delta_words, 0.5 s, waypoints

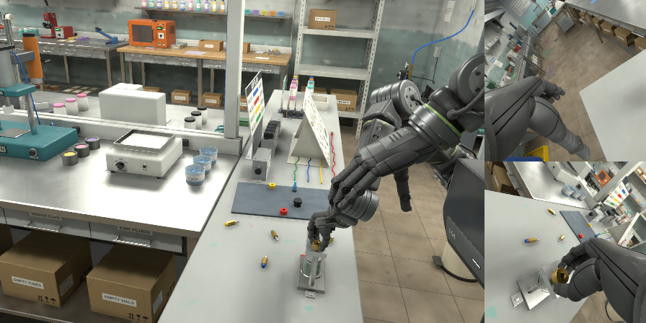R 219 576 798, -1 100 0, -31 -1 95, 19, tips 11 23 104, 20 55 105, 5 54 104, -8 36 47, -18 35 42. L 191 264 465, 0 100 0, 100 0 -3, 81, tips 13 10 103, 18 -89 104, 3 -90 105, -11 -90 102, -24 -88 86. Base. Camera 719, 2 41 91, 100 -5 0

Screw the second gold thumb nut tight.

R left 1 away 1 ccw 41 tipright 1 open 7t500496500i500504500m500504500r500499500l501499501 L right 0 B500500500
